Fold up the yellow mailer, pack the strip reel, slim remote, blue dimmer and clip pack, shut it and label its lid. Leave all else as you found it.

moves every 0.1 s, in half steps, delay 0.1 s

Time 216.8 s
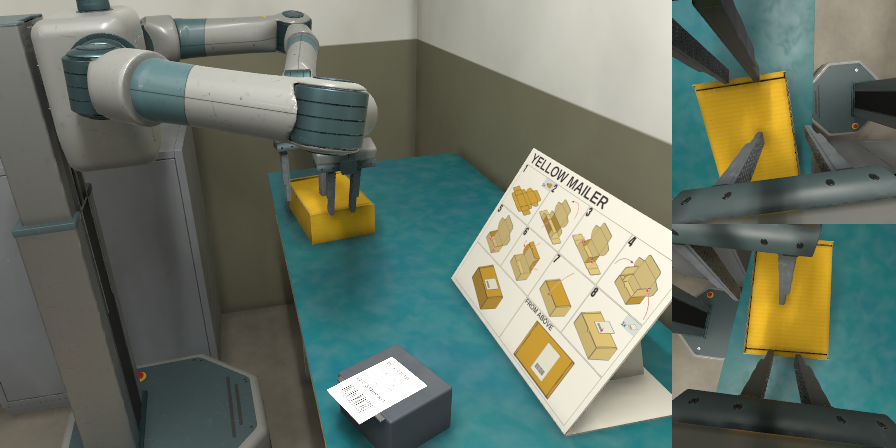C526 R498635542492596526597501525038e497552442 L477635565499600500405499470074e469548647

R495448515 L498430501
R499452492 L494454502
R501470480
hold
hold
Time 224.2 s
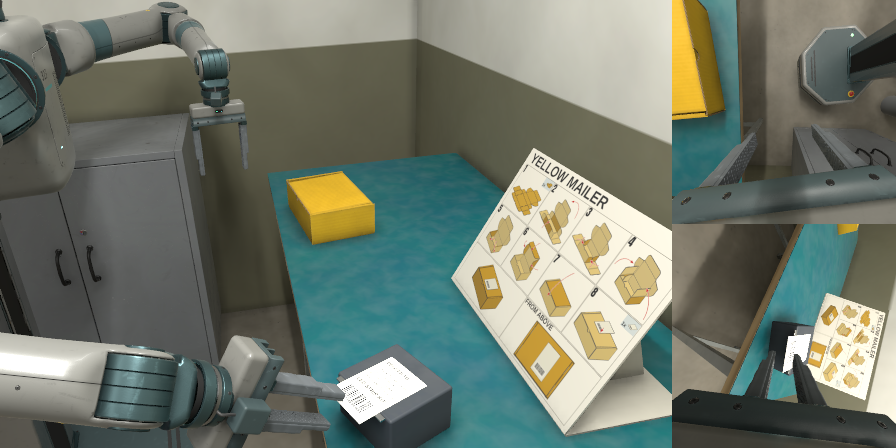C526 R497633388567557547547418532032e373564349 L423626592498600499407498464100e382541664

R517498515
hold
hold
hold
R498496501500500500468
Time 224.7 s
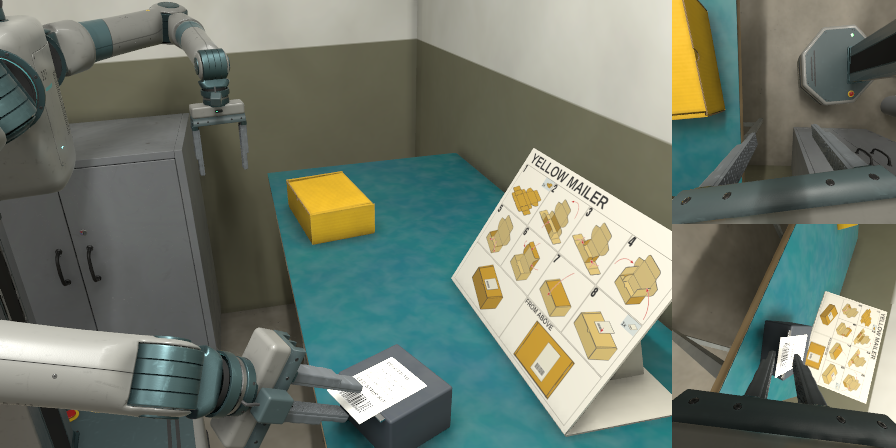C526 R500633390568557546547418532032e376563349 L423626592498600499407498464100e382541664

hold
R499496503
hold
hold
hold
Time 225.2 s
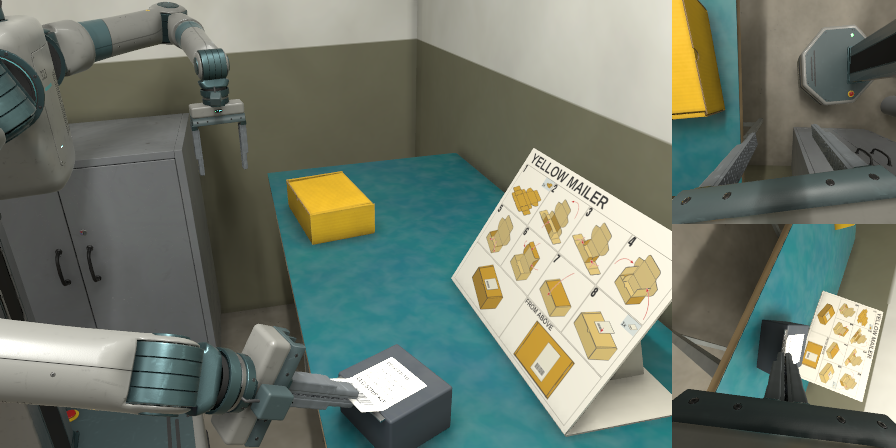C526 R500632390569556547546417531001e375563349 L423626592498600499407498464100e382541664

hold
hold
R496508500
R496500500
R496492500
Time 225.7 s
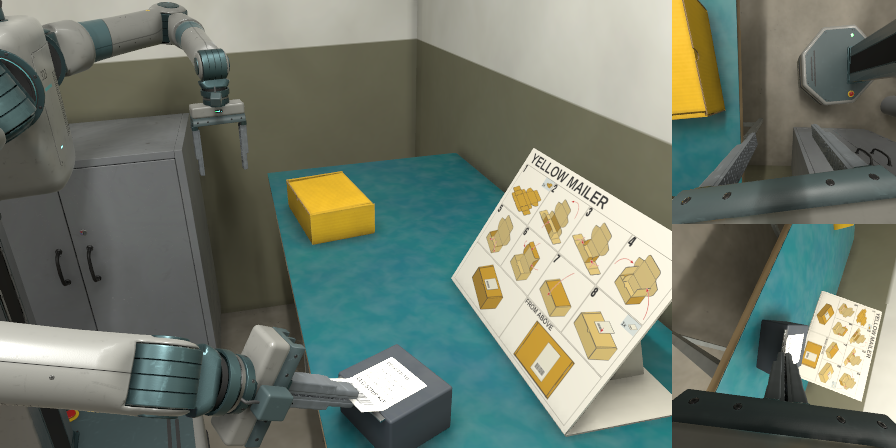C526 R501632390569555547546417531001e375564349 L423626592498600499407498464100e382541664

R493478498
R490460497
R488434496
R488416496
R484408493
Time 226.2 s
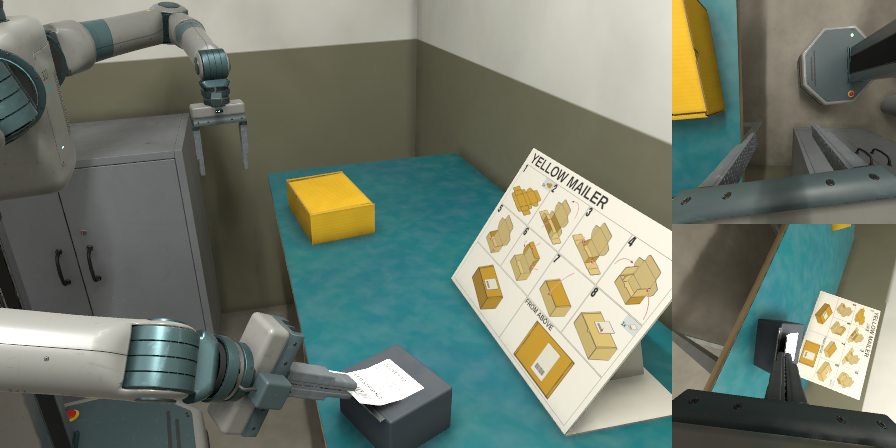C526 R499625390568557546547418532000e373559348 L423626592498600499407498464100e382541664

R481410490
R483436489
R490464495
R495486498
hold
